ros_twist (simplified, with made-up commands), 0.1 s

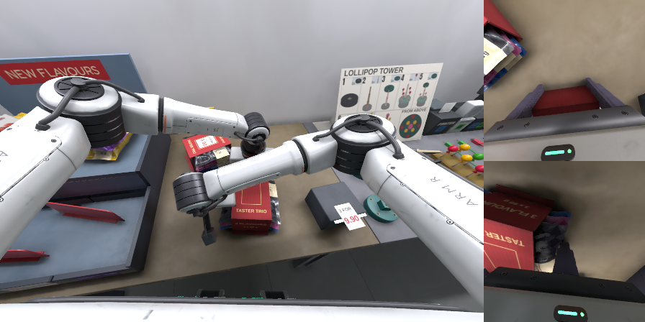R 394 75 780, 38 -7 -92, -7 99 -10, 0. L 485 -26 778, 8 -1 -100, -2 -100 0, 109. Base. Camera 148 1 1280, 65 1 -76, 1 -100 0

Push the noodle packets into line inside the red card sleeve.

right_twist: {linear: {x: 0.002, y: -0.013, z: 0.001}, angular: {x: 0.00, y: 0.00, z: 0.00}}
right_gripper: {position: 0.000}
left_twist: {linear: {x: 0.000, y: 0.000, z: 0.000}, angular: {x: 0.00, y: 0.00, z: 0.00}}
left_gripper: {position: 0.106}
cmd_vel: {linear: {x: 0.000, y: 0.000}, angular: {z: 0.00}}
